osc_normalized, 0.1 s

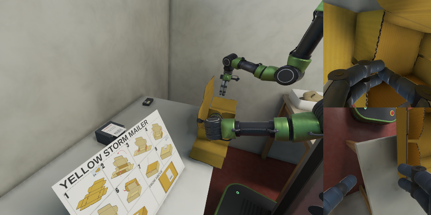R 450 -314 140, -6 40 -91, -14 90 41, 60, tips 0 -39 146, 12 38 147, -12 38 147. L 361 80 77, 16 -55 -82, 21 -79 57, 0, tips 0 10 143, 12 2 143, -12 2 144. Base. Camera 175 776 582, 54 -69 -48, -79 -61 0

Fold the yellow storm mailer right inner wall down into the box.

[0.015, 0.001, -0.091, -0.015, 0.004, 0.014, 0.05, 0.000, 0.000, 0.000, 0.000, 0.000, 0.000, 0.000, 0.000, 0.000, 0.000, 0.000, 0.000, 0.000, 0.000, 0.000, 1.00, 0.000, 0.000, 0.000, 0.000, 0.000, 0.000, 0.000, 0.000, 0.000, 0.000, 0.000, 0.000]
